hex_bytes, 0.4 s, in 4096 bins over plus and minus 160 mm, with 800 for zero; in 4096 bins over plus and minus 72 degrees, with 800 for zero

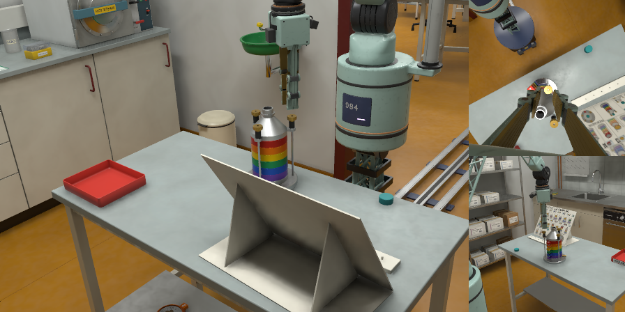R 127 486 1356, 0 100 0, 22 0 -98, 34. Base. Camera 756, -3 44 90, 100 6 0

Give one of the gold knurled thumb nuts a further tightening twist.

82D82E94C7FB7F4742CE0800800800
